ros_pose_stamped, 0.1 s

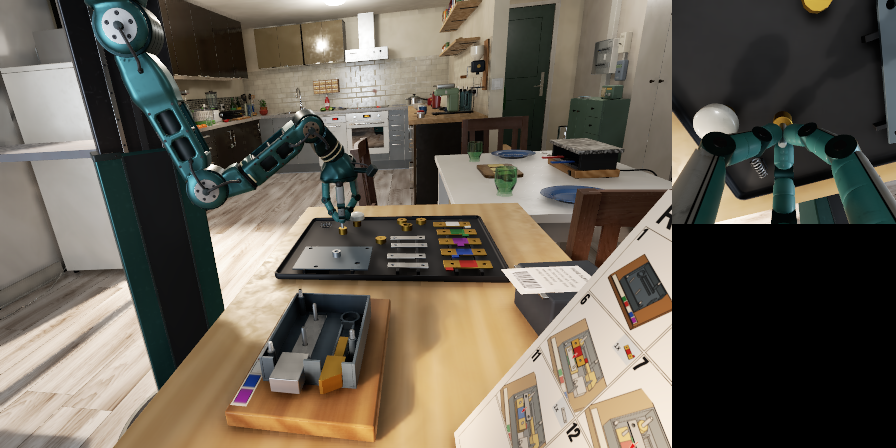R 233 372 854, 1 0 -100, -7 -100 0, 4, tips 0 -11 152, 8 4 153, -10 6 153. Base. Camera 1003 -149 1154, -79 52 -33, 57 82 -7
pose: {position: {x: 0.2334, y: 0.3720, z: 0.8537}, orientation: {x: -0.999, y: 0.038, z: -0.005, w: 0.001}}
gripper: {position: 0.0042}
thumb: {thumb_x: 0.0000, thumb_y: -0.0113, thumb_z: 0.1524}
index: {index_x: 0.0076, index_y: 0.0044, index_z: 0.1534}
middle: {middle_x: -0.0096, middle_y: 0.0056, middle_z: 0.1533}
base: {forward: 0.0000, left: 0.0000, turn_left: 0.000}

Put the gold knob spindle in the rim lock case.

pose: {position: {x: 0.2334, y: 0.3721, z: 0.8551}, orientation: {x: -0.999, y: 0.037, z: -0.004, w: 0.001}}
gripper: {position: 0.0000}
thumb: {thumb_x: 0.0000, thumb_y: -0.0029, thumb_z: 0.1489}
index: {index_x: -0.0010, index_y: -0.0004, index_z: 0.1469}
middle: {middle_x: 0.0015, middle_y: -0.0008, middle_z: 0.1468}
